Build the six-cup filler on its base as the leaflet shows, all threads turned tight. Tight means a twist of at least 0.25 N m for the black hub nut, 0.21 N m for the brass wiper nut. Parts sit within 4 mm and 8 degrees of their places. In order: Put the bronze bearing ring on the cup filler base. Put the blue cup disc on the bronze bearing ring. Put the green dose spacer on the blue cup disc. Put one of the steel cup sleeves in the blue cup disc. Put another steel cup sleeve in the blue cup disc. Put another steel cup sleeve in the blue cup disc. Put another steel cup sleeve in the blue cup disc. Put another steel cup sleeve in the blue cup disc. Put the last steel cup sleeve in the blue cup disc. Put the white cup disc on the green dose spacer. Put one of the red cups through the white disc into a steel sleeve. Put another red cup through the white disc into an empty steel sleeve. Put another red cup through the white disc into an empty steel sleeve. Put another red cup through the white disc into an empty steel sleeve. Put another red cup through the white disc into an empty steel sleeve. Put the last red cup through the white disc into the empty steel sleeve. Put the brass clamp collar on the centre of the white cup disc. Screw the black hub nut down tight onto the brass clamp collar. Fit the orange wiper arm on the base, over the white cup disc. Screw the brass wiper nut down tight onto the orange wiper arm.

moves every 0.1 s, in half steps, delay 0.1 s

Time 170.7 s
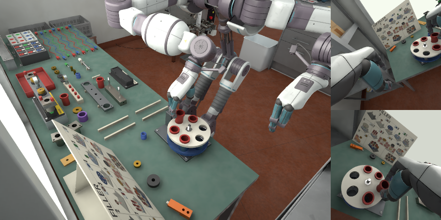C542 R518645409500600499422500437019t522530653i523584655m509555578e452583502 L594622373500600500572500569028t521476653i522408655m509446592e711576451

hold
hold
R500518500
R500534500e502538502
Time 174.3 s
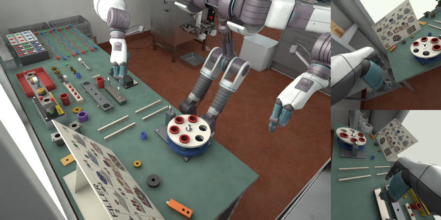C542 R454641462500600500497500400028t522525653i522592655m509554592e418582594 L594621373499600500572501569028t521476653i522408655m509446592e711576451

R413512570500470500500
R413514570502468500500
R413516570502468500500
R416518567502470500500
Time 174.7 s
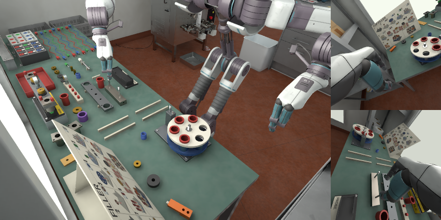C542 R435644477500600499520499402028t522525653i522592655m509554592e421582613 L594621374499600500572501569028t521476653i522408655m509446592e711576451

R425518561502472500500e512508536
R437520550502476500500e507504525
R460520531500484502500
R481524516502492502500
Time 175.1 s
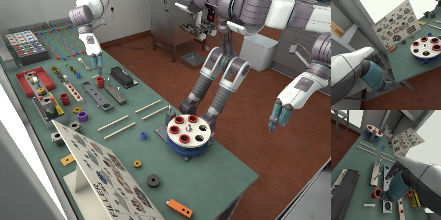C542 R420648490501600499538499408028t522525653i522592655m509554592e424584622 L594622374500600500572500569028t521476653i522408655m509446592e711576451

R493514506
R498510500
R500504500
hold
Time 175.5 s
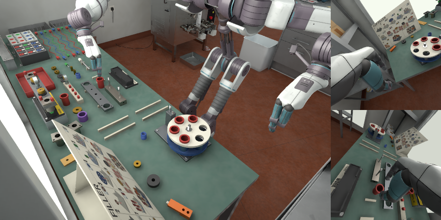C542 R418651491500600500540500409028t522525653i522592655m509554592e424586623 L594621373500600500572500569028t521476653i522408655m509446592e711576451

hold
hold
R502512498t499497501i499502500
R502526498
R502538500t500498500
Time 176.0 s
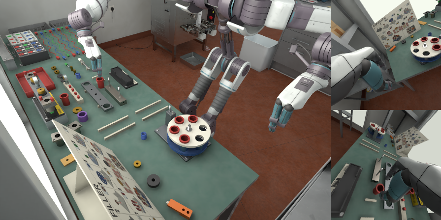C542 R419653491500600500540500408030t522523653i522592655m509554592e424586623 L594621373500600500572500569028t521476653i522408655m509446592e711576451

R500542500
R500538500
R500528500
R502520500e500502498
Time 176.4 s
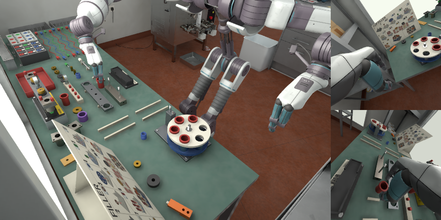C542 R419661491500600500540500409031t522522653i521593655m509554592e424590622 L594621373500600500572500569028t521476653i522408655m509446592e711576451

R500512500e500498498
R500504500
hold
R500502500
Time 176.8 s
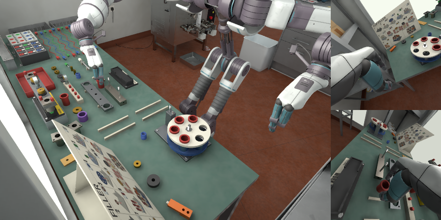C542 R419663491500600500540500408031t522522653i521593655m509554592e424590621 L594621373500600500572500569028t521476653i522408655m509446592e711576451

hold
Rt500502500i501497500
Rt500505500i501494500
Rt500505500i501494500
Rt500505500i501494500
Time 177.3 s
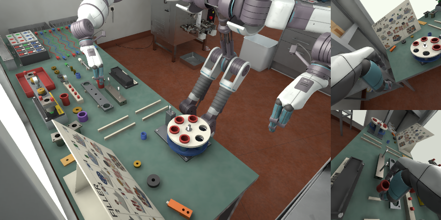C542 R419664491500600500540500408026t522525653i522589655m509554592e424590621 L594621373500600500572500569028t521476653i522408655m509446592e711576451

Rt499504500i500494500
Ri500494500
Rt500499500i500499500
Rt501506499i501494498m500500499
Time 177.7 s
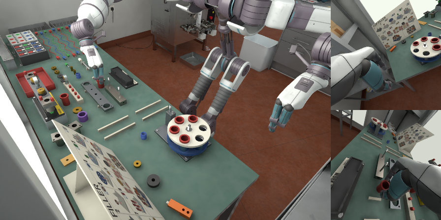C542 R419663491500600500540500408021t521528653i523584655m509554592e424590621 L594621373500600500572500569028t521476653i522408655m509446592e711576451

Rt502512498i502488497m500500496
Rt501517496i502484496
R500494500m500500496
R500468500t501517496i502484496m500500496
